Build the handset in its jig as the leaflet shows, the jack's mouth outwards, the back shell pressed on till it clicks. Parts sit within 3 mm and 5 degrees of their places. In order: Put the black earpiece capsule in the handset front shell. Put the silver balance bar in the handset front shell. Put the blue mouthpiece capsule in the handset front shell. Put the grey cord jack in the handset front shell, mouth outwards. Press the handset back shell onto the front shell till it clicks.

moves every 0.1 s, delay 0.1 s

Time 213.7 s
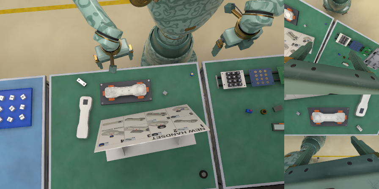C576 R476717337500600500405500469110e439645398 L579694341499600500595501532110e638653383

hold
B501499497
B502495488
R499500500 B504490476
B506485465
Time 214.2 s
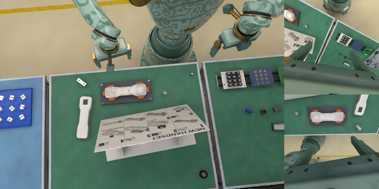C576 R472717338499600500404499472110e438645399 L576694339499600499596501529110e636653380

B507481454
B508477445
B509473437
L499499501 B510470430
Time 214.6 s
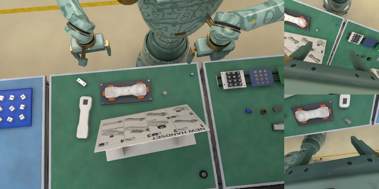C576 R450717345499600500401500486110e427645409 L553694331499600500599501515110e621653365

B511468425
B512467422
B511467422
B511467423
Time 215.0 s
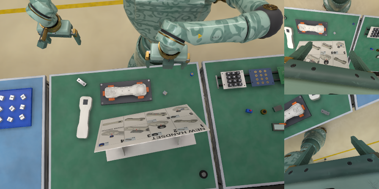C576 R419717361500600501400500509110e411645429 L516694325499600500600501492110e591653343

B511468426
B510471431
B509474438
B508477446
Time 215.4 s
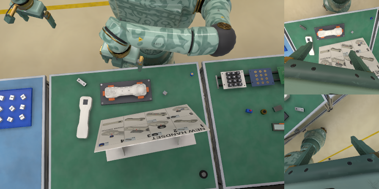C576 R394717384500600501405500530110e400645452 L481694327499600500596501471110e556653328

B507481456
B506486467
B504491479
B502496490
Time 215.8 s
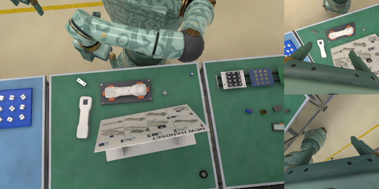C576 R382717398500600500409500541110e396645467 L461694332499600500591501460110e534653323

hold
hold
hold
hold
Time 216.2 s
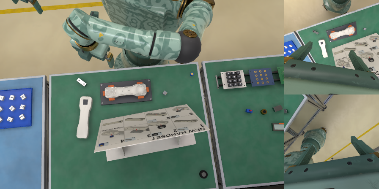C576 R382717399500600501409500542110e396645469 L460694332499600500591501459110e531653323

hold
hold
L507500497500502500460
L515501492499504500460
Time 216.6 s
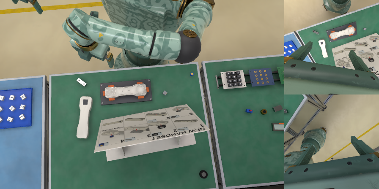C576 R382717399500600501409500542110e396645469 L460694332499600500591501458110e531653323

L528503486498507500460
L541503479498510500486
L551504474498514499500e547515484
L556505471497517499500e552521485
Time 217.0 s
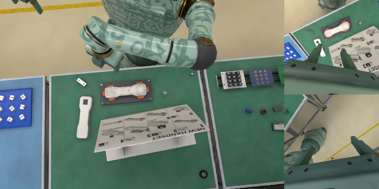C576 R381717399500600501409500542110e396645469 L474695324498600498585500447056e543655318

L557506469496520499500
L558506469496521498500
L559506470496522497500
L558505470496523496500e551516507
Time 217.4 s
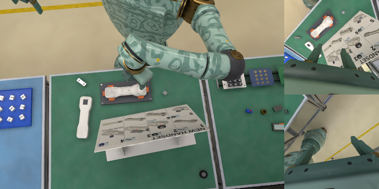C576 R382717399500600501409500542110e396645469 L498698311498600492566496425056e566664313

L559505469495524496500e550513513
L559505469495524496500e549513517
L559506470495525495500e544516518
L558505469495525494500e539518518
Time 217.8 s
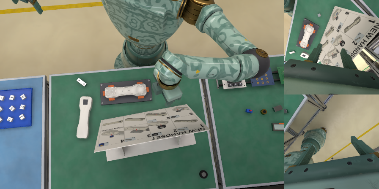C576 R382717399500600501409500542110e396645469 L523700297498599485535487407056e588671317

L558505469495525494500
L558505469495525494500
L559506469495525494500
L559505469495525493500
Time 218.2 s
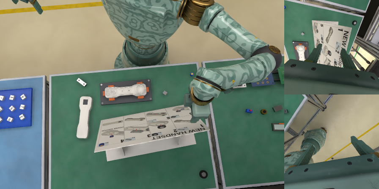C576 R382717399500600501409500542110e396645469 L548703283498598478497478402056e604681325

L559505470495524493500
L558505470495523493500
L558505469495522493500
L558505469495522492500
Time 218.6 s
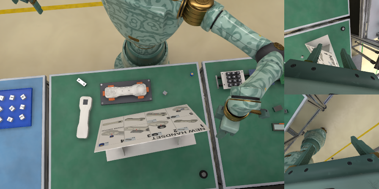C576 R382717399500600501409500542110e396645469 L572705269498596472461473412056e613689332

L559506469495521492500
L557507469496520493500
L553512467496520493500
L544521465495520492500
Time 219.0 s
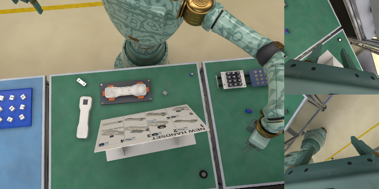C576 R382717399500600501409500542110e396645469 L597708255497594466434473430056e615692334

L522533465494520491500
L500543467494519491500
L480548473495519491500
L467549478495519491500
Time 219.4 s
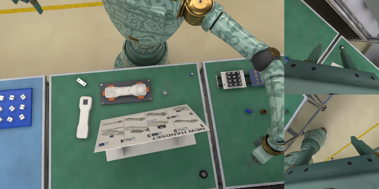C576 R382717399500600501409500542110e396645469 L603724240498592460414478454056e612696331

L461549481495519491500
L460549483495519491500
L459549483495518492500
L459549483496517492500e482517486
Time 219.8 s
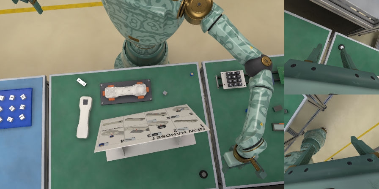C576 R382717399500600501409500542110e396645469 L587745232499589454402489481056e608703327

L463545484497515493500
L467538486497512494500
L476528491498507496500
L485517494498504498500
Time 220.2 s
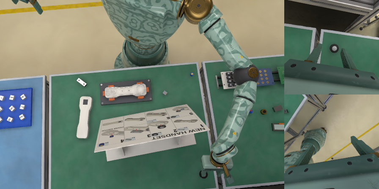C576 R382717399500600501409500542110e396645469 L572762226499587451400499501056e600710321

L492508497
L497503500
hold
hold
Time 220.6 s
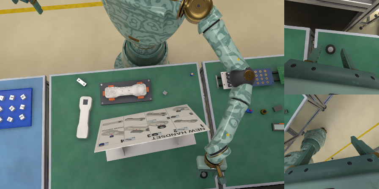C576 R382717399500600501409500542110e396645469 L569766225499587450400500503056e597712320

hold
hold
L500499500
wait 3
L500503499
L500507498
L501512498
L501514498
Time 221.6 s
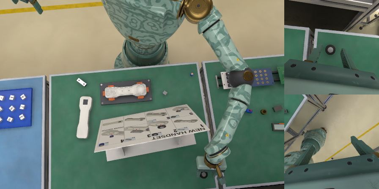C576 R382717399500600501409500542110e396645469 L569767224498587450400500503056e596713319

L501513499
L500511501
hold
hold
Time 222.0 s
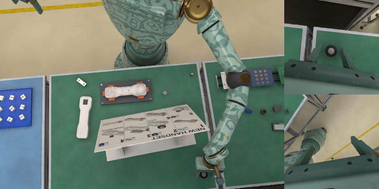C576 R382717399500600501409500542110e396645469 L569773224498587450400500503056e594715319

hold
L500500500500501500460
L500500500500501500460
L500500500500500500460
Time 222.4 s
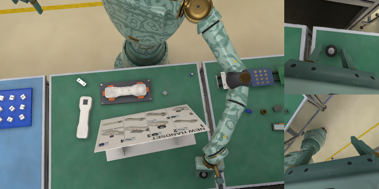C576 R382717399500600501409500542110e396645469 L569773224498587450400500504038e594715319

L500499500500500500490
L500495500500500500490
L500489500500500500490
L501479501501502499500
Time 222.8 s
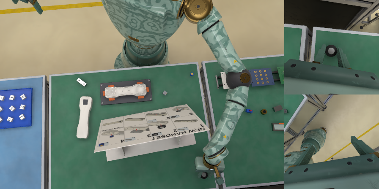C576 R382717399500600501409500542110e396645469 L569772224498587450400500504034e594715319

L500468501502506499500
L505464507504513499500
L515466517506520498500
L521472524507523498500
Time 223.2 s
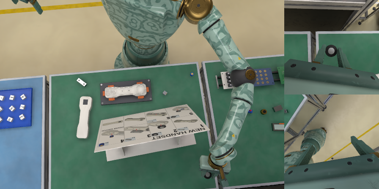C576 R381717399500600501409500542110e396645469 L571759226493588454402502517034e597711320

L521478526506523499500
L521477529505520499500
L522470536504516500500
L522462541502512500500
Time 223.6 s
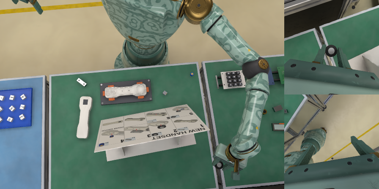C576 R382717399500600501409500542110e396645469 L580748238483592464412502547034e607705326

L520457544502509500500
L515455546502508501500
L510456547502508501500
L502462550503510501500
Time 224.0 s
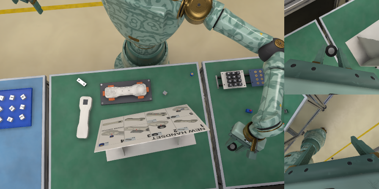C576 R382717399500600501409500542110e396645469 L588730257478592467419502559034e620697340

L492473555503513501500
L479490555502514501500e514490534
L466508551502514501500
L459523544502513502500
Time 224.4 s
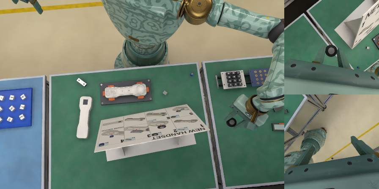C576 R382717400500600501409500542110e396645469 L583721279473592473431501572034e627690356

L456531539502511502500
L453533535501510502500
L451532532500509502500
L446528525500508502500
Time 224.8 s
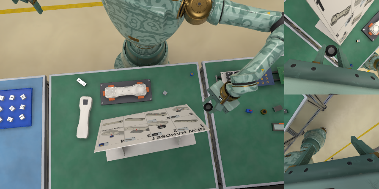C576 R382717399500600501409500542110e396645469 L564734296468592479443499582034e629689362

L441520516500508502500
L438508503500509503500
L437496490500510503500
L438493488499512503500e464520443
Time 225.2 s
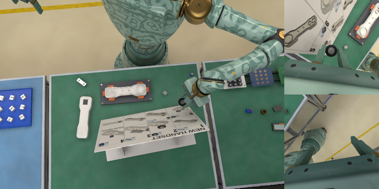C576 R382717399500600501409500542110e396645469 L539741300463591484455498589034e624694348

L438499498498514503500e463516452
L442509514498515504500e467515464
L451520530498513504500
L459528540498512504500
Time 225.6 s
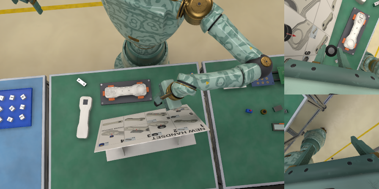C576 R381717399500600501409500542110e396645469 L513742303457590490474498597034e608702327

L464532545499510504500
L470530541499508504500
L478527533499506503500
L486523522499504502500
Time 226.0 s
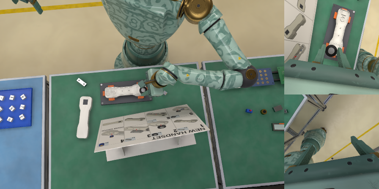C576 R381717399500600501409500542110e396645469 L499755320452587494487499599034e599712321

L494518511500503501500
L499512504
hold
hold
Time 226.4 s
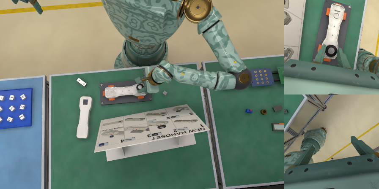C576 R382717399500600501409500542110e396645469 L497763324451587496491499600034e596717321

hold
L500504499
L500508497499500500500
L500508498
L500506500
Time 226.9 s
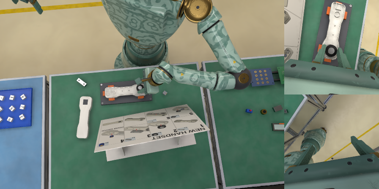C576 R382717399500600501409500542110e396645469 L497764323451587496491500600034e596718321

L500505501
L500505500
hold
hold
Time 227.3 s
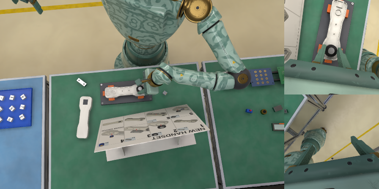C576 R382717399500600501409500542110e396645469 L496767323450587495491500600034e596720322

L501501500500499500514
L501501500500499500513
L501501501500500500500
hold
